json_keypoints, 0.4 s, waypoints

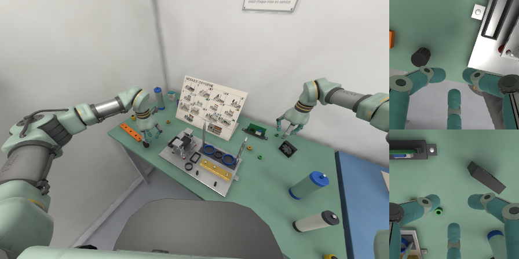R 582 -429 1007, 0 1 -100, -87 -49 0, 42, tips 0 -29 147, 25 14 146, -25 14 147. L 539 250 979, 0 0 -100, 24 -97 0, 26, tips 0 21 146, 18 -11 146, -18 -10 147. Base. Camera 108 4 1494, 70 4 -72, 5 -100 0
{"right": {"points": [581.9, -429.7, 1127.1, 608.4, -413.3, 1007.1, 554.7, -443.8, 1007.0], "thumb": [0.0, -28.8, 146.8], "index": [24.9, 14.1, 146.4], "middle": [-25.5, 14.4, 146.8]}, "left": {"points": [538.4, 250.0, 1099.2, 544.4, 227.7, 979.2, 533.5, 272.1, 979.1], "thumb": [0.0, 20.9, 146.2], "index": [18.1, -10.5, 146.1], "middle": [-18.1, -10.2, 146.5]}, "base": [0.0, 0.0, 0.000]}

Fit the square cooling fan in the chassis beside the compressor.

{"right": {"points": [586.7, -485.2, 1085.1, 614.3, -471.1, 965.0, 558.9, -498.8, 965.1], "thumb": [0.0, -28.6, 146.4], "index": [25.4, 14.2, 146.1], "middle": [-25.4, 14.1, 146.1]}, "left": {"points": [538.4, 249.7, 1099.3, 544.4, 227.2, 979.4, 533.4, 271.8, 979.2], "thumb": [0.0, 21.0, 146.2], "index": [18.2, -10.6, 146.1], "middle": [-17.8, -10.2, 146.7]}, "base": [-0.1, -0.1, 0.000]}
